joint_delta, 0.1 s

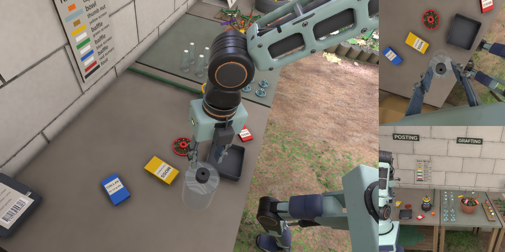R joints 18 22 23 109 -11 51 67, 476 10 195, -1 0 -100, -83 -55 1, 54. Torso joints 313. Base. Camera 468 301 666, 13 -62 -78, -95 -30 8

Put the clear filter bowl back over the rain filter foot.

R466496487503508498596500 B500500500
